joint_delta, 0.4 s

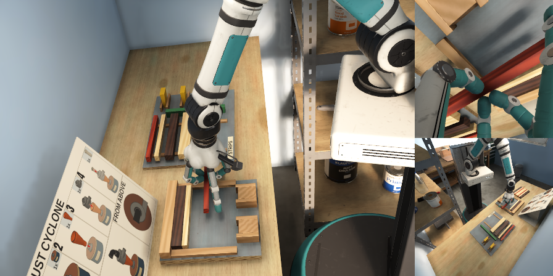R joints -27 33 121 -18 21 29, 485 191 84, 14 -5 -99, 96 26 12, 13, tips 0 -14 133, 102 -33 138, 8 12 133, -8 12 133, -102 -33 138. Torso joints 715. Base. Camera 116 982 985, 30 -69 -66, -95 -28 -14

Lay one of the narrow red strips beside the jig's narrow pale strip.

R424520464453519617487t500503497i500500499m500497499r501497498l500500500 B500500500
